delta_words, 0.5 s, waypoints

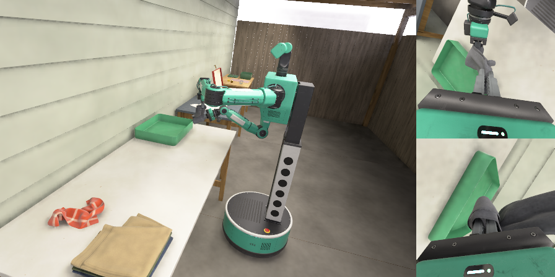R -7 651 1863, -90 44 -7, -31 -74 -60, 4. L 8 507 1754, 1 89 45, 27 43 -86, 6. Base. Camera 845, 4 40 92, 100 -10 0

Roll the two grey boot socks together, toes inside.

R down 1 tipnear 16 cw 7 tipright 1 close 1 L right 4 down 23 near 8 tipaway 6 ccw 1 tipright 1 close 1 B500500500
